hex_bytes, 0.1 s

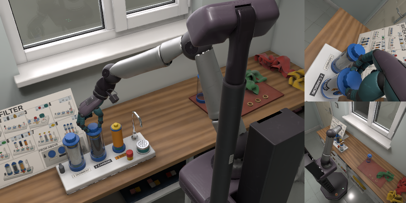R -271 861 971, 2 100 0, -92 1 -38, 34, tips 15 20 124, 24 69 125, 6 70 125, -10 40 61, -21 40 55. Base. Camera 1868, -2 61 79, 100 4 0

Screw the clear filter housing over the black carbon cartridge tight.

7FE80480380280199FCC48008008008008008008008008008018067ED7FC8027EF800800800
